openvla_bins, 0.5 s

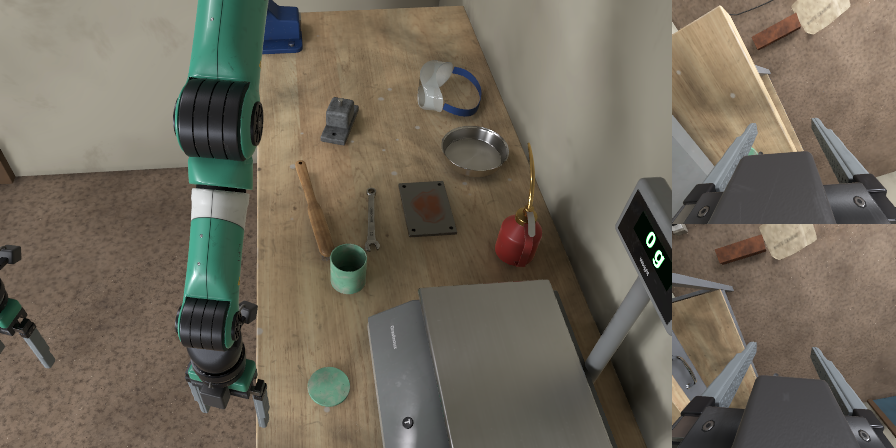R -495 204 975, 0 66 75, -97 -20 17, 80. L -151 278 916, 0 66 75, -97 -19 16, 80. Base. Camera 971, 0 -66 -75

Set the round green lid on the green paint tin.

128 128 128 128 128 128 255 178 131 167 89 101 93 255 128 128 128
